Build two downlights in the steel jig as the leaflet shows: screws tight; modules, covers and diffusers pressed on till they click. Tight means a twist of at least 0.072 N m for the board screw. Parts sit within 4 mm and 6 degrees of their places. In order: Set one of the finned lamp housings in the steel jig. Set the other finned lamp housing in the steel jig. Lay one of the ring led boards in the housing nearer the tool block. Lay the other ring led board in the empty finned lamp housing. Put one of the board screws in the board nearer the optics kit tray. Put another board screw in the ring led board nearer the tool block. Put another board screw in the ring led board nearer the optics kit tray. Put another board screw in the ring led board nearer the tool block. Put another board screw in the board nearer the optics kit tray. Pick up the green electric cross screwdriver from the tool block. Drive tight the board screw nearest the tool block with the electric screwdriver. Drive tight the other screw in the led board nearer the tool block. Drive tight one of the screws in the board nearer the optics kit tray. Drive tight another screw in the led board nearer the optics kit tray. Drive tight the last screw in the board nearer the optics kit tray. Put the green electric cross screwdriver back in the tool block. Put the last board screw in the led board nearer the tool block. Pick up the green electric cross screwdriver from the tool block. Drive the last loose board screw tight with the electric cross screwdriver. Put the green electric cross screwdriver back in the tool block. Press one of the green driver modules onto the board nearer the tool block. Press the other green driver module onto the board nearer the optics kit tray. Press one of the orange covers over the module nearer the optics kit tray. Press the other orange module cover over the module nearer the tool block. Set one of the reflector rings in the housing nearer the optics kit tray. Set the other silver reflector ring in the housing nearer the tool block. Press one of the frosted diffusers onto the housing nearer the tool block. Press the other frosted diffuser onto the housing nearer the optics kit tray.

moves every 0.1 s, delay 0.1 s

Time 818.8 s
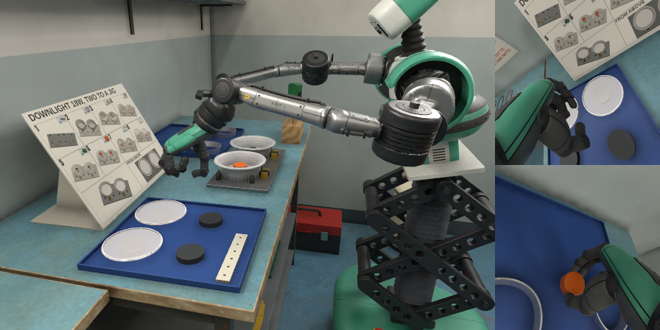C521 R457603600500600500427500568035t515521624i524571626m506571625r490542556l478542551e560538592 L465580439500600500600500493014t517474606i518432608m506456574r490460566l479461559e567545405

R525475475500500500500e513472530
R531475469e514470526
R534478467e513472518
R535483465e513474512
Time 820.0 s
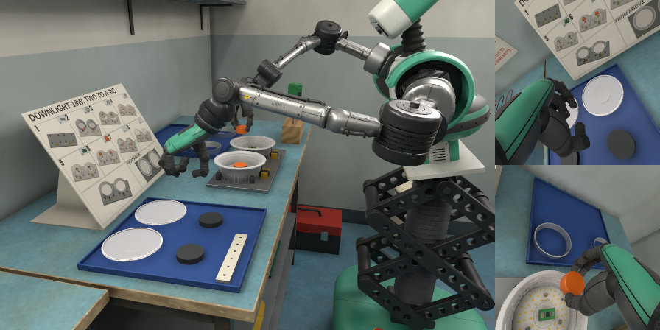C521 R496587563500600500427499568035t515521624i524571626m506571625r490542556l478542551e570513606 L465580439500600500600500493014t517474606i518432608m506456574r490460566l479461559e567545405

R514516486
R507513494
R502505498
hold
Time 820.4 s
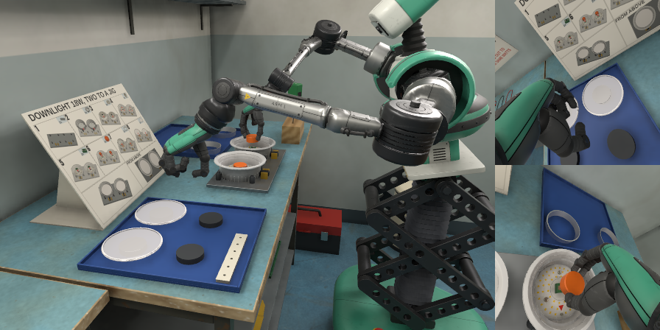C521 R504592555500600500427500569035t515521624i524571626m506571625r490542556l478542551e569514603 L465580439500600500600500493014t517474606i518432608m506456574r490460566l479461559e567544405

hold
R501506499502500501500
R502512498504501502500
R502516498504501502500e494511495
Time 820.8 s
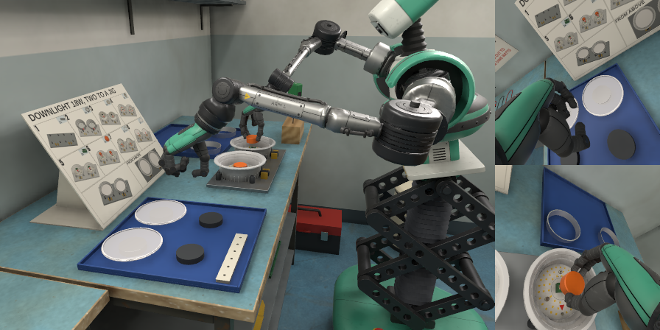C521 R505593555500600501427499569035t515521624i524571626m506571625r490542556l478542551e569514603 L465580439500600500600500493014t517474606i518432608m506456574r490460566l479461559e567544405

R501515499e494515499
R501514500501500501500e495514500
R500510501e497509500
R500505500
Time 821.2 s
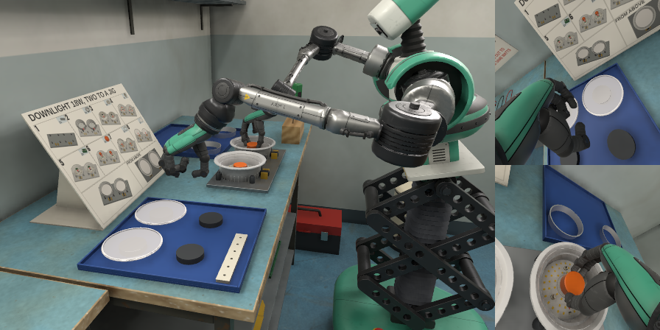C521 R505600554498600505428495569035t515521624i524571626m506571625r490542556l478542551e566519601 L465581439500600500600500493014t517474606i518432608m506456574r490460566l479461559e567545405

hold
hold
hold
Rt502524493i498486496m500489496
R500502500t502529491i498484495m500486495
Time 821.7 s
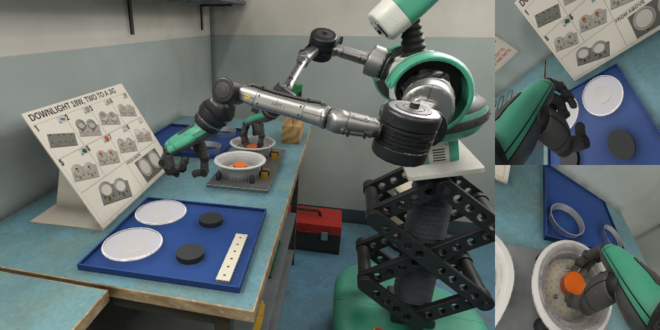C521 R505601554498600505428495569035t515521624i524571626m506571625r490542556l478542551e566520601 L465580439500600500600500493014t517474606i518432608m506456574r490460566l479461559e567545405

R500505500t502530491
R500507500t503530491
R501508501r499501500
R501508501
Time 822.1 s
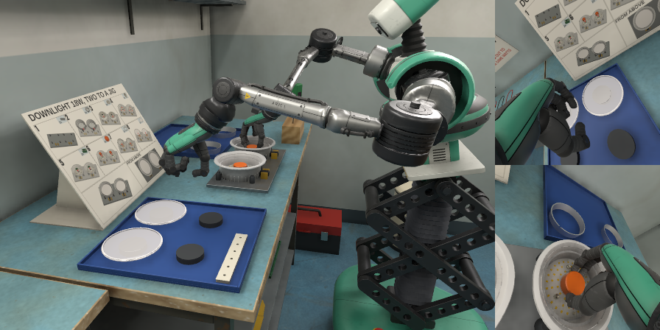C521 R505602554497600505428494569034t514522624i524571625m507571625r490542556l478542551e566521601 L465580439500600500600500493014t517474606i518432608m506456574r490460566l479461559e567545405

R500509501
hold
hold
hold
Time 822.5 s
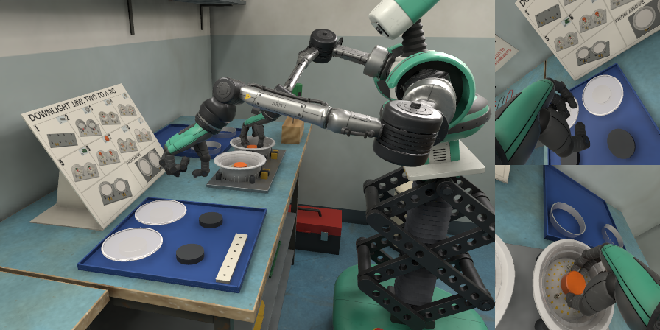C521 R505602554497600505428494569034t513522624i524571625m507571625r490543556l478542551e566521601 L465580439500600500600500493014t517474606i518432608m506456574r490460566l479461559e567545405

R500501500t502515497i499492499m500493498
Rt501500500i500500501m500499500
R500501500t500499500i500501500m500501500
R501499500t500499500i500501500m500501500
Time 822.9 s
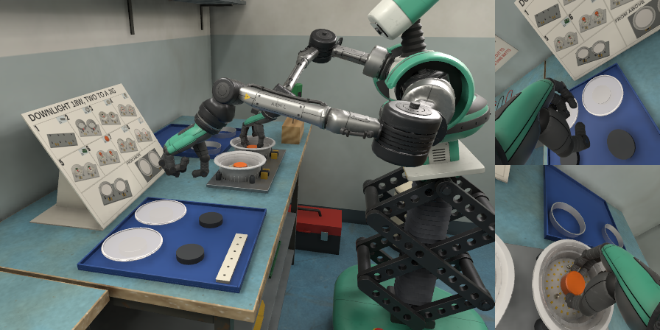C521 R505602554498600505428495569036t514521624i525572626m507572625r490543556l478542551e566521601 L465580439500600500600500493014t517474606i518432608m506456574r490460566l479461559e567545405

R501497500t500499500i500502499m500502500
R500496500t500498500i500502500m500502500
R500496500t500496500i500503500m500503500
Rt500497500
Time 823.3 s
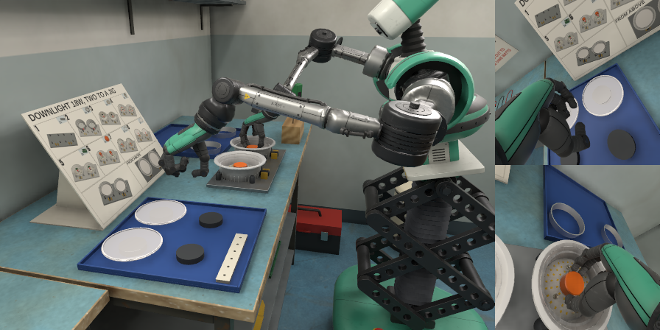C521 R505601554498600505428495569040t513519624i525574625m507574625r490543556l478542551e566521602 L465580439500600500600500493014t517474606i518432608m506456574r490460566l479461559e567545405

Rt501498500i499501500r500500503l500499501
Ri499501500r500498506l501498505
R500498500t501498500i499503500m500503500r500499504l501499504
R501488500t501493500i500508500m500508500r500498506l501498504
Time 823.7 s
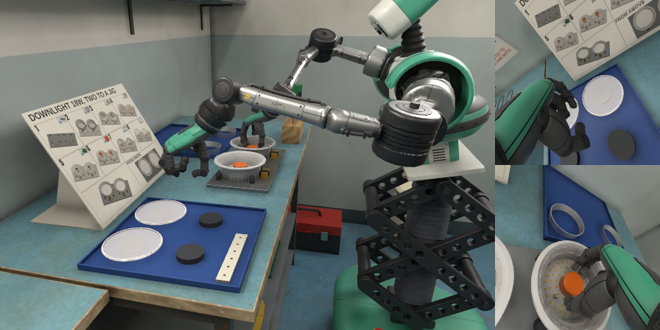C521 R505601554498600505428495569045t514517624i524576625m507576625r490543558l478541552e566520602 L465580439500600500600500493014t517474606i518432608m506456574r490460566l479461559e567545405

R498478501t501487500i500513500m500513500l500499504
R485477506t500485500i500515500m500515500r500498503l500499504
R470482512499499499500r500500502e501496499
R459491517498499499500t500494500r500500502e498503497
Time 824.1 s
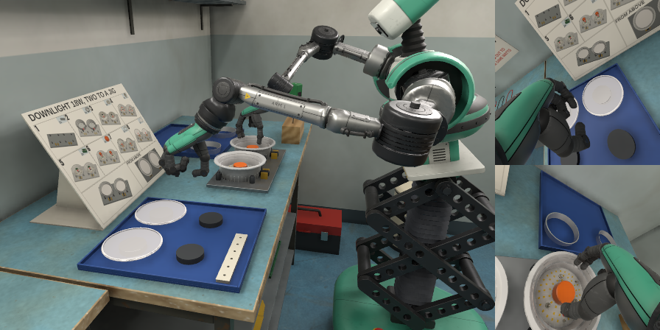C521 R502594555497600505428494569068t515505624i524589626m507588625r490540564l478539558e567518602 L465580439500600500600500493014t517474606i518432608m506456574r490460566l479461559e567545405

R453496519498499499500e494510493
R451500520e492515489
R452501520498499500500e490518486
R453500520e490518482
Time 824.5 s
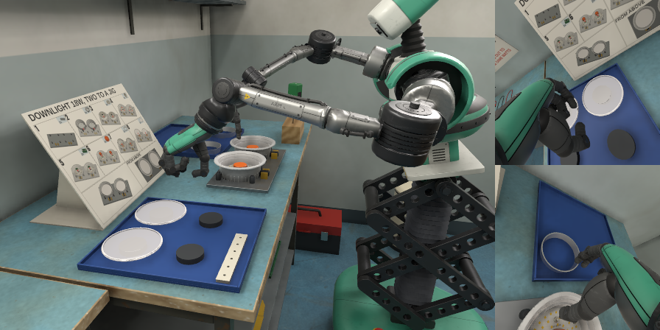C521 R481592563500600503427498568080t515499624i524594625m507594625r490540566l478539559e565521599 L465580439500600500600500493014t517474606i518432608m506456574r490460566l479461559e567545405

R457501519498500500500e489520477
R465504514
R475507510
R487506505500499501500
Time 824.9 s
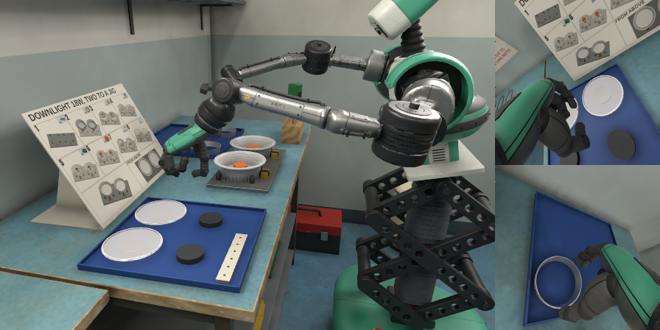C521 R464593570501600500427501568080t515499624i524594625m507594625r490540566l478539559e560530590 L465580439500600500600500493014t517474606i518432608m506456574r490460566l479461559e567545405

hold
hold
hold
hold
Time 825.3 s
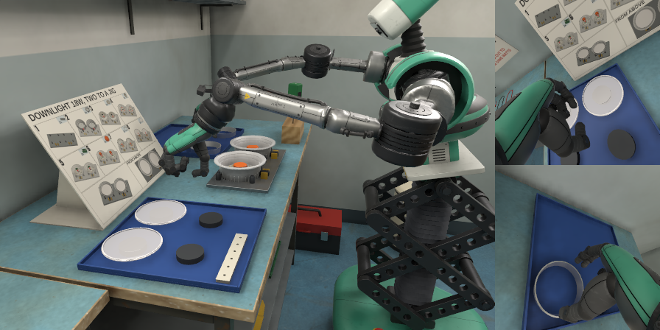C521 R462594571500600500426500567080t515499624i524594625m507594625r490540566l478539559e559533587 L465580439500600500600500493014t517474606i518432608m506456574r490460566l479461559e567545405

Rt500499500i499502500m499495499
Rt500495500i496506500m498473491
Rt500491499i493509499m498458474
Rt500490499i493509498m500458460
Rm502475459
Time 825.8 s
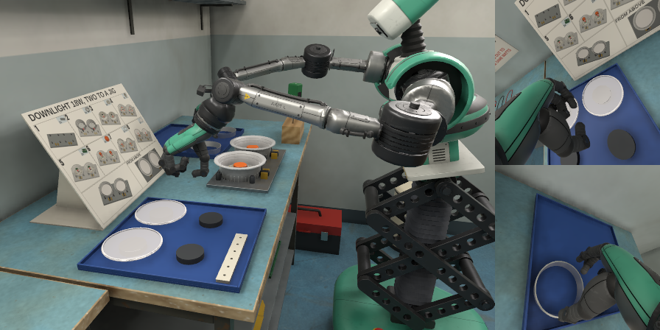C521 R462594571500600500426500567077t515496624i521598626m505578621r490540566l478539559e559533587 L465580439500600500600500493014t517474606i518432608m506456574r490460566l479461559e567545405

hold
hold
Rm500500496
hold
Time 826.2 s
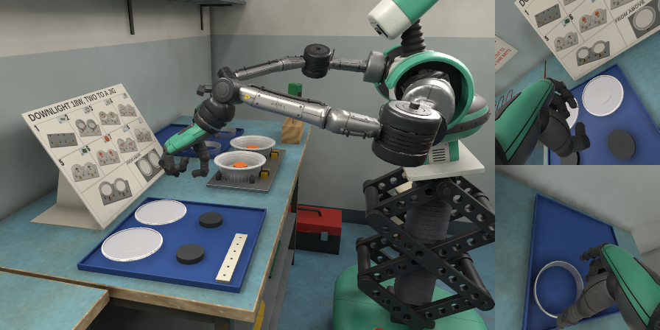C521 R462594571500600500426500567071t515488623i516605624m506544576r490540566l478539559e559533587 L465580439500600500600500493014t517474606i518432608m506456574r490460566l479461559e567545405

Rm500500499
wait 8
R500502500t500503501i499490502
R500505501t500508502i499485502
R500507501t500511501i499483501
R500507501t500512500i500488500
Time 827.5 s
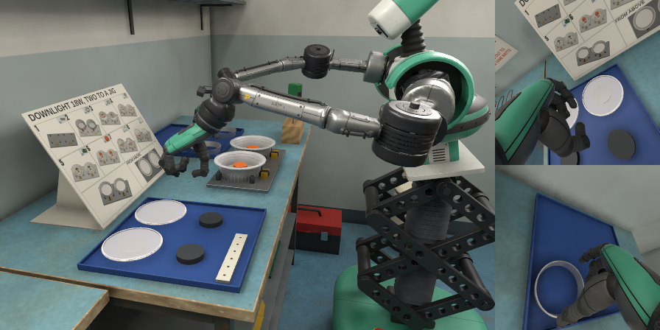C521 R462594571500600500426500567068t515489623i515600625m506544574r490540566l478539559e559533587 L465580439500600500600500493014t517474606i518432608m506456574r490460566l479461559e567545405

R500506500t500510500i500496500
R500506501t500510500i500496500
R500506501t500504500i500494500l501500500
R500507501t500512500i501484499m500500498r500500498l501501499
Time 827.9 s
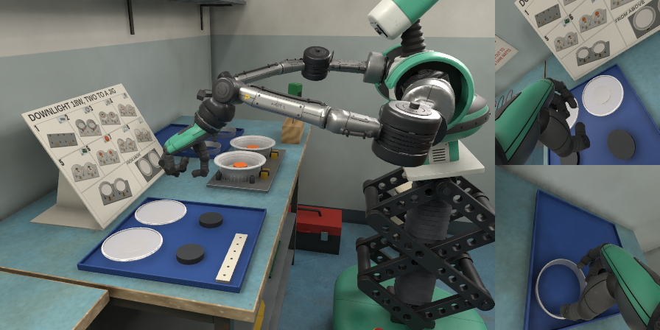C521 R462598571500600500426500567046t515504625i515586625m506544574r490540566l478539559e559535587 L465580439500600500600500493014t517474606i518432608m506456574r490460566l479461559e567545405

R501507500t500502500i500499500m500500501r501500500l501500500
R501507500t500506500i500497500m500500501
R500506500t500498500i500508501m500500501r500500501
R500506501t500499500i500504500
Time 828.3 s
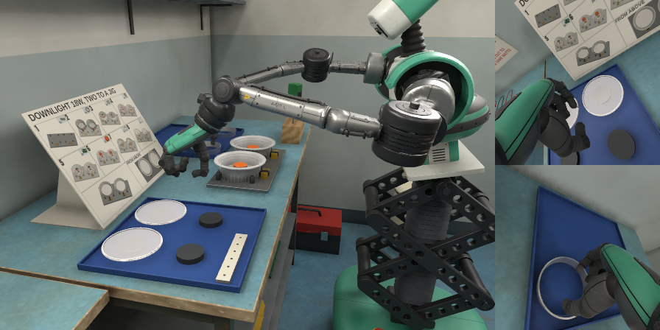C521 R462601571500600500426500567035t515511625i515579625m506544574r490540566l479539559e559536587 L465580439500600500600500493014t517474606i518432608m506456574r490460566l479461559e567545405

R500506500
R500506500
R500507500i500501500
R501507500
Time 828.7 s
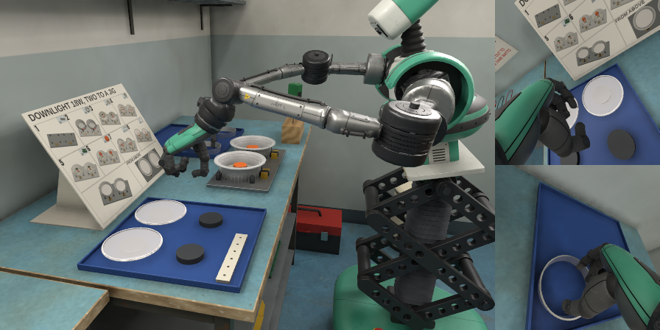C521 R462603571500600500426500567038t515511625i515583625m506544574r490540566l479539559e559538586 L465580439500600500600500493014t517474606i518432608m506456574r490460566l479461559e567545405

R500506500
R500505500
hold
R501501500
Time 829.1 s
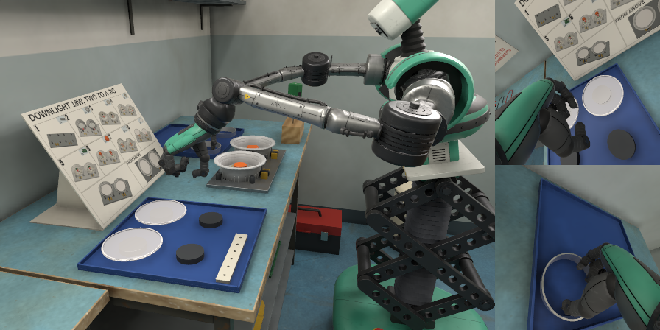C521 R462606571500600500426500567038t515510625i515583625m506544574r490540566l479539559e559540586 L465580439500600500600500493014t517474606i518432608m506456574r490460566l479461559e567545405

hold
hold
R500500500t498490500i505509500
Rt498489500i505507501
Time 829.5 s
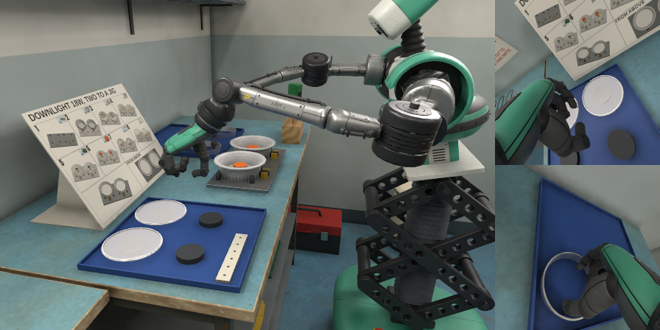C521 R462607571500600500426500567039t515510625i515583625m506544574r490540566l479539559e559540586 L465580439500600500600500493014t517474606i518432608m506456574r490460566l479461559e567545405

Ri505506501
Ri502504500
Rt499496499i502506500
Rt499495498i503509499
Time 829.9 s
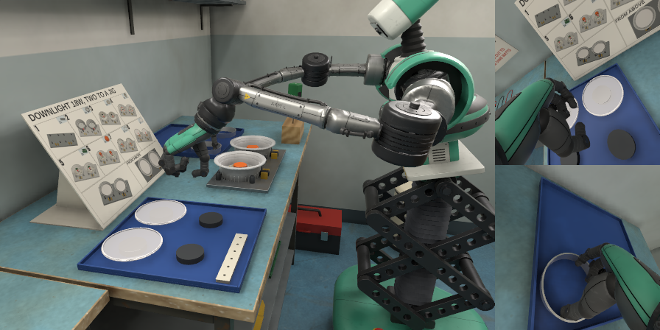C521 R462607571500600500426500567050t513502625i520590626m506544574r490540566l479539559e559540586 L465580439500600500600500493014t517474606i518432608m506456574r490460566l479461559e567545405

Rt498495498i503510498
Ri502513497
Rt497491499i500513497
Rt496490499i497512497
hold
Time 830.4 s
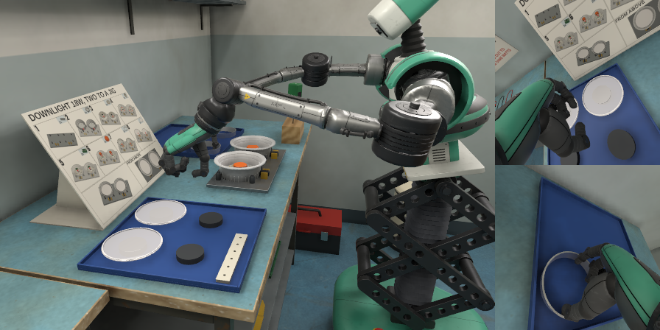C521 R462607571500600500426500567049t513504624i523592626m506544574r490540566l479539559e559540586 L465580439500600500600500493014t517474606i518432608m506456574r490460566l479461559e567545405

hold
R500499500
R500497500
R500496500
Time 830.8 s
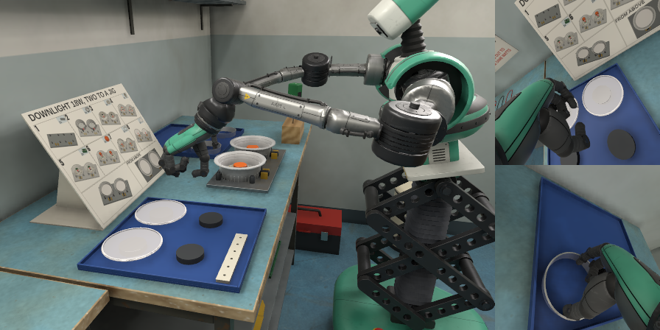C521 R462607571500600500426500567049t510504625i519592626m506544574r490540566l479539559e559540586 L465580439500600500600500493014t517474606i518432608m506456574r490460566l479461559e567545405

R500495500
R501494500
R501493500
R500494500
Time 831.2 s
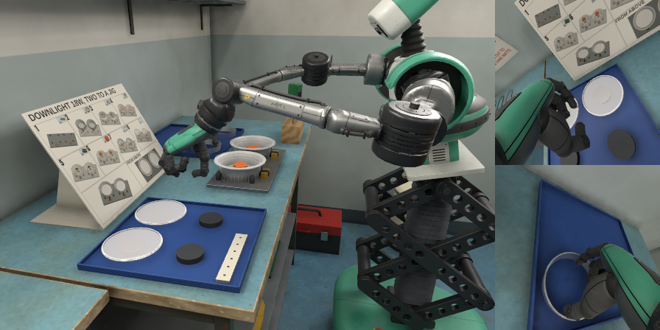C521 R462605571500600500426500567049t510505625i519592626m506544574r490540566l479539559e559539586 L465580439500600500600500493014t517474606i518432608m506456574r490460566l479461559e567545405

hold
hold
hold
R501492499
R502483497500498500500e502487503
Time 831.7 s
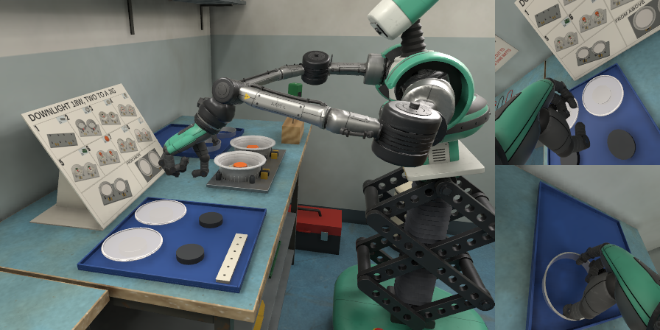C521 R462604571500600500426500567049t510505625i519592626m506544574r490540566l479539559e559538587 L465580439500600500600500493014t517474606i518432608m506456574r490460566l479461559e567545405

R506475489500493500500
R512472480500488500500
R517476472500483500500
R518480467500481500500
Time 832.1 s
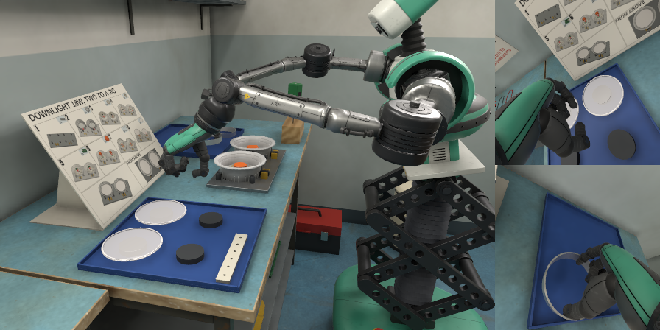C521 R464596568500600500422500562049t510505625i519593626m506544574r490540566l479539559e560531590 L465580439500600500600500493014t517474606i518432608m506456574r490460566l479461559e567544405

R520487463500480500500e506483511
R521492461500480500500
R522496460500480499500
R523498460500480499500
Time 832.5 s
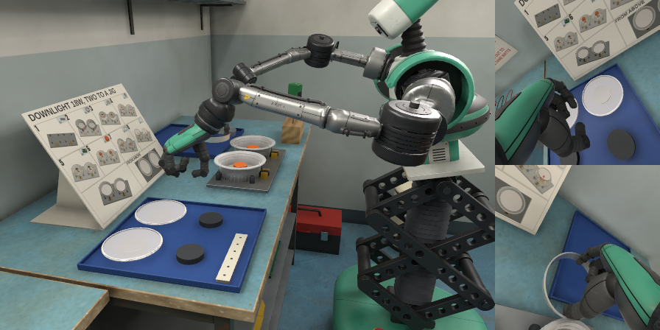C521 R473589552500600500406499535049t510505625i519593626m506544574r490540566l479539559e563524596 L465580439500600500600500493014t517474606i518432608m506456574r490460566l479461559e567545405

R523500459500480500500
R523500459500481500500e500497498
R522500459499481499500e500496496
R522499459499480499500
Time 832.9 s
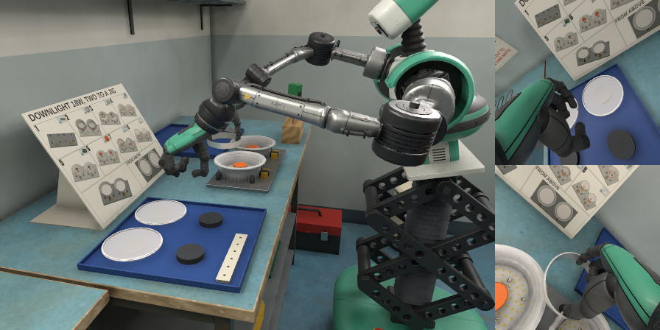C521 R482589537500600501401500511049t510505625i519593626m506544574r490540566l479539559e563523596 L465580439500600500600500493014t517474606i518432608m506456574r490460566l479461559e567545405

R522499461500481500500
R521500463500482500500
R517503469500485500500
R513504477500489500500
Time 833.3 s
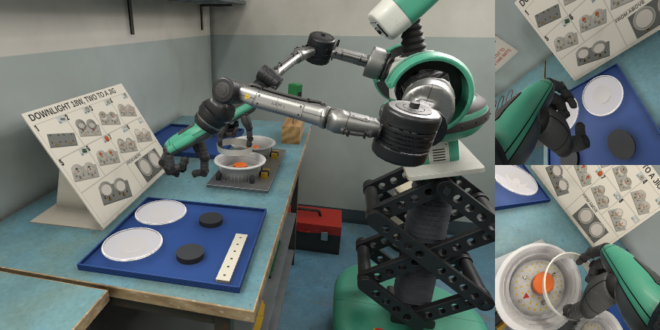C521 R492589519500600501402500480049t510505625i519593626m506544574r490540566l479539559e563522594 L465580439500600500600500493014t517474606i518432608m506456574r490460566l479461559e567545405

R507504488
R503501496499498500500
hold
hold
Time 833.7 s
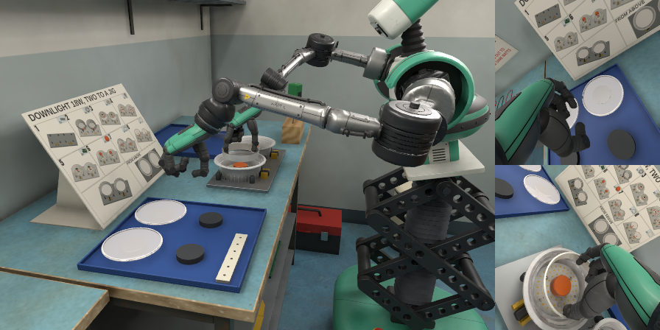C521 R496590512500600501405500470049t510505625i519593626m506544574r490540566l479539559e562524592 L465580439500600500600500493014t517474606i518432608m506456574r490460566l479461559e567545405

R498508499500501500500e499501496
R497516498500502499500
R498520499
R499519500500501500500
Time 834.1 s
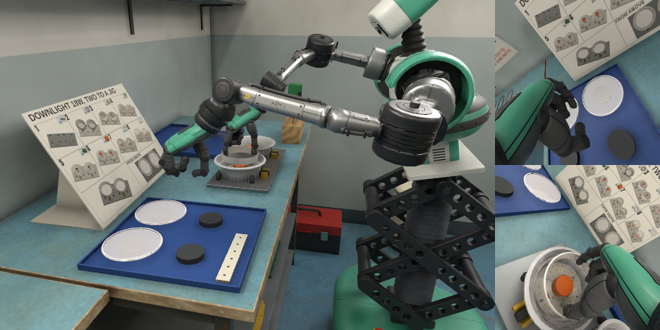C521 R495593512501600500404501471049t510505625i519593626m506544574r490540566l479539559e561525591 L465580439500600500600500493014t517474606i518432608m506456574r490460566l479461559e567544405

R499516500
R500511500
R501506500
hold
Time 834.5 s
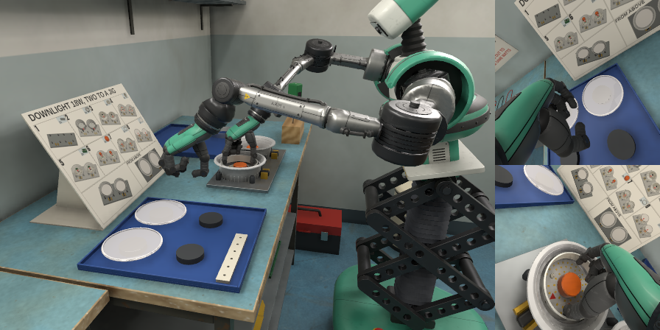C521 R495600512501600500404501472049t510505625i519593626m506544574r490540566l479539559e561528590 L465580439500600500600500493014t517474606i518432608m506456574r490460566l479461559e567545405

hold
hold
R500500500
R500502500
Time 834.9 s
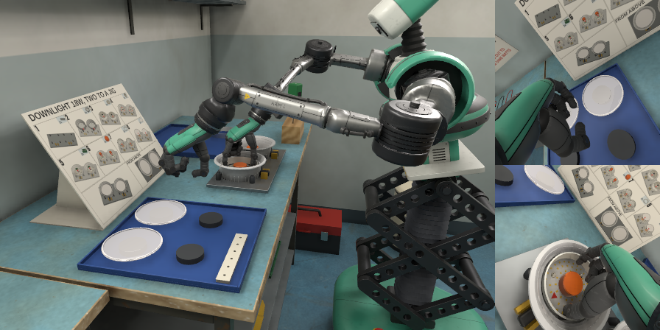C521 R495601512501600500404501472049t510505625i519593626m506544574r490540566l479539559e560529590 L465580439500600500600500493014t517474606i518432608m506456574r490460566l479461559e567544405

R500503500
R500503500
R500503500
R500504500
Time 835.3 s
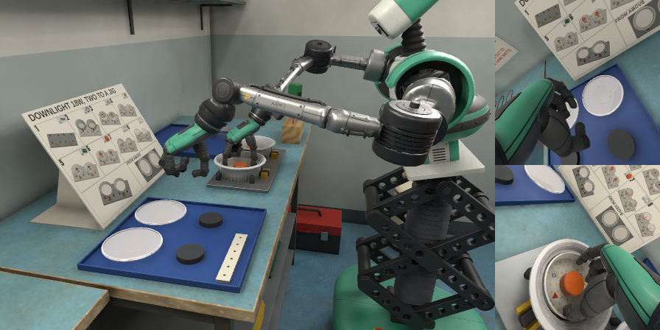C521 R495602512501600500404501472049t510504625i519592626m506544574r490540566l479539559e560529590 L465580439500600500600500493014t517474606i518432608m506456574r490460566l479461559e567544405

R500500500
hold
R500499500
hold
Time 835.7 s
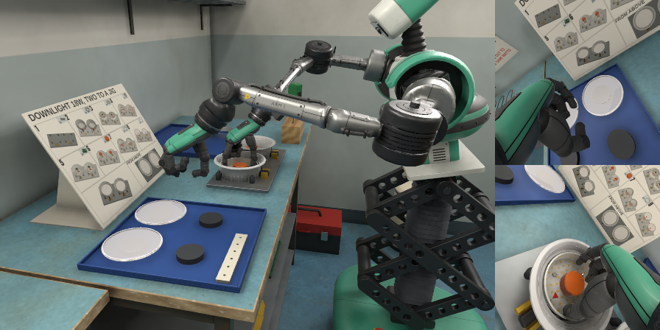C521 R495602512501600500404501472049t510504625i519592626m506544574r490540566l479539559e560529590 L465580439500600500600500493014t517474606i518432608m506456574r490460566l479461559e567545405

hold
hold
hold
Rt502505499i502494500
R500499501t503511499i503492500
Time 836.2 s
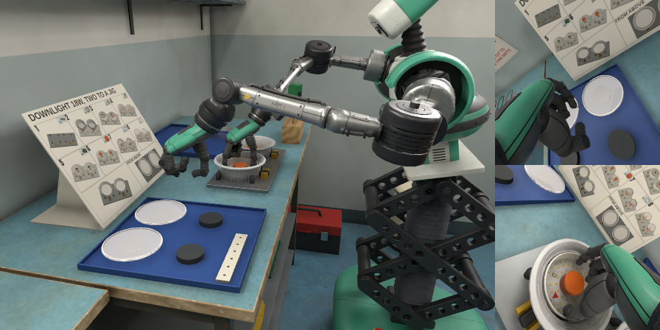C521 R495602512501600500404501472049t510504625i519592626m506544574r490540566l479539559e560529590 L465580439500600500600500493014t517474606i518432608m506456574r490460566l479461559e567544405

hold
Ri501496500
hold
Rt500501500
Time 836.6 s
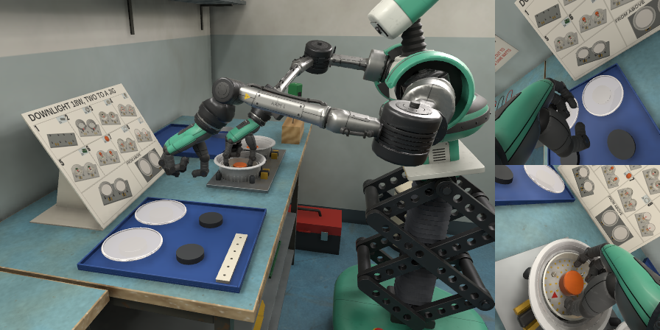C521 R495602512501600500404501472034t513515624i522585626m506544574r490540566l479539559e560529590 L465580439500600500600500493014t517474606i518432608m506456574r490460566l479461559e567544405

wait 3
R501488500t502495501i494499500
R500476502
R498472514
R496477528t501498500i498499500
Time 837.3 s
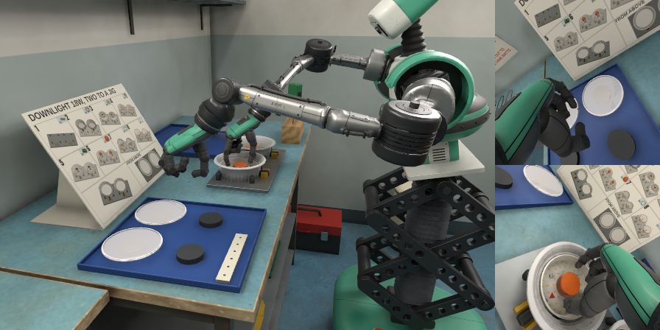C521 R495597512500600500404501472037t514512624i518584626m506544574r490540566l479539559e561527591 L465580439500600500600500493014t517474606i518432608m506456574r490460566l479461559e567544405

R493486543i499499500e511492530
R491495551e513495533
R491500554
R491501554
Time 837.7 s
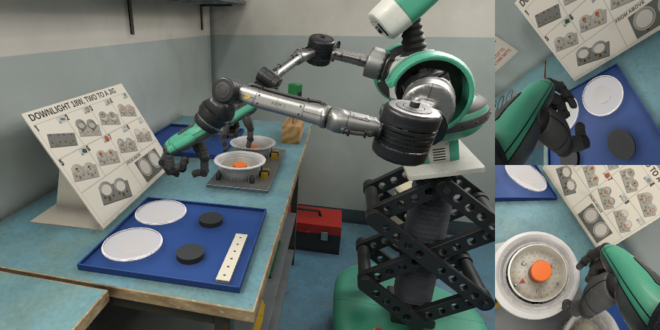C521 R492591525500600500404500472038t515510625i516583626m506544574r490540566l479539559e565524602 L465580439500600500600500493014t517474606i518432608m506456574r490460566l479461559e567544405

R491500554
R491501554e516503527
R491501554e516502524
R491500554
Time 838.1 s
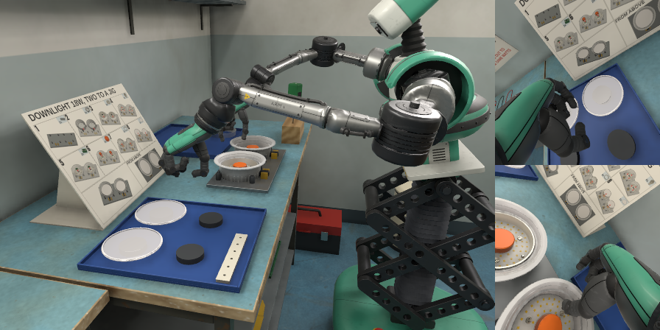C521 R488591550501600500404501472038t515510625i515583626m506544574r490540566l479539559e572526615 L465580439500600500600500493014t517474606i518432608m506456574r490460566l479461559e567545405

R492500554
R492500554
R491500554e514507516
R491501554e512507513
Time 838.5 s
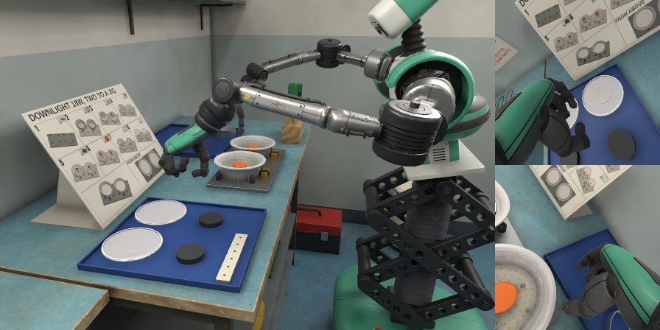C521 R484591573500600500404500472038t515510625i515583626m506544574r490540566l479539559e578529625 L465580439500600500600500493014t517474606i518432608m506456574r490460566l479461559e567544405

R491500554e511508511
R492500553e507508508
R492501553e506510506
R492500554e502510503
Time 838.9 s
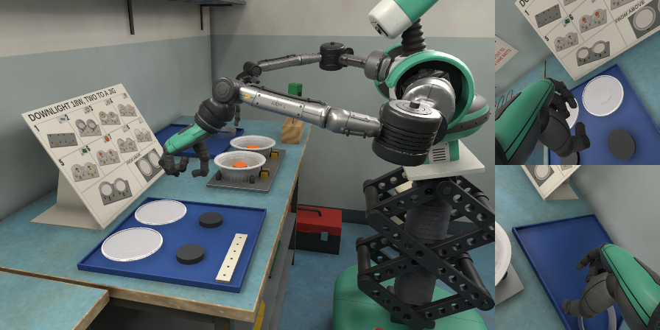C521 R480592595501600500404500472038t515510625i515583626m506544574r490540566l479539559e582533629 L465580439500600500600500493014t517474606i518432608m506456574r490460566l479461559e567544405

R492501552e499510500
R492501547e496509497
R494505538e496510496
R496506527e495507496
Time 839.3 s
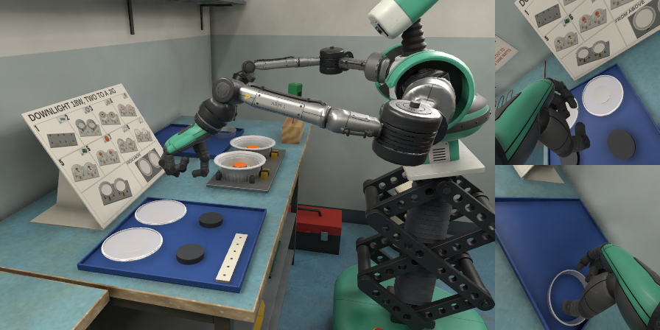C521 R476592617501600500404501472038t515510625i515583626m506544574r490540566l479539559e582537629 L465580439500600500600500493014t517474606i518432608m506456574r490460566l479461559e567545405

R498505515
hold
hold
hold
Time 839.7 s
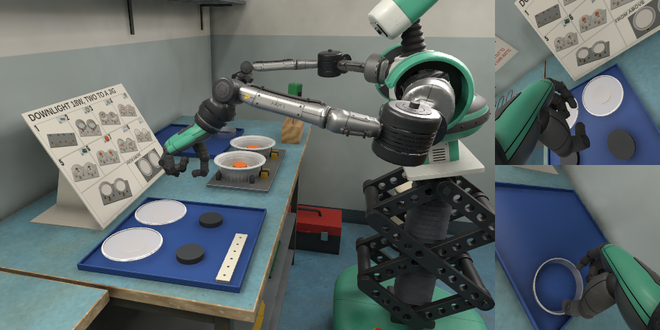C521 R475594624500600500404500472038t515510625i515583626m506544574r490540566l479539559e580539628 L465580439500600500600500493014t517474606i518432608m506456574r490460566l479461559e567545405

hold
hold
Re500494499
R500499499500499501500e500489499
